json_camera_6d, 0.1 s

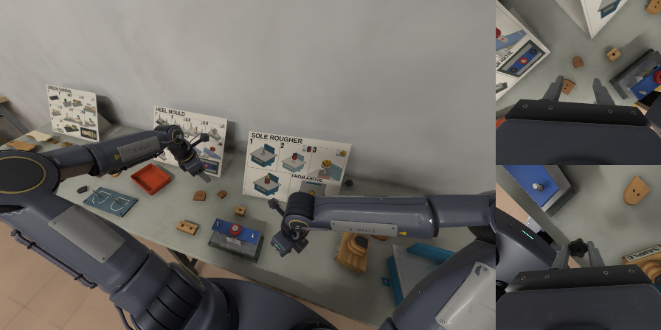R 121 263 566, 0 71 71, 78 -44 44, 34. L -172 35 717, 31 55 77, 45 63 -63, 58. Base. Camera 711, 0 -71 -71
{"right": {"position": [0.121, 0.263, 0.566], "rotation": [-0.621, -0.556, 0.552, 0.784, -0.440, 0.439], "gripper": 0.034}, "left": {"position": [-0.172, 0.035, 0.717], "rotation": [0.839, -0.541, 0.053, 0.449, 0.634, -0.630], "gripper": 0.058}, "base": [0.000, 0.000, 0.000]}

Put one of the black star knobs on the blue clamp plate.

{"right": {"position": [0.101, 0.247, 0.564], "rotation": [-0.739, -0.477, 0.476, 0.674, -0.523, 0.522], "gripper": 0.000}, "left": {"position": [-0.172, 0.035, 0.717], "rotation": [0.840, -0.541, 0.054, 0.449, 0.634, -0.630], "gripper": 0.058}, "base": [0.000, 0.000, 0.000]}
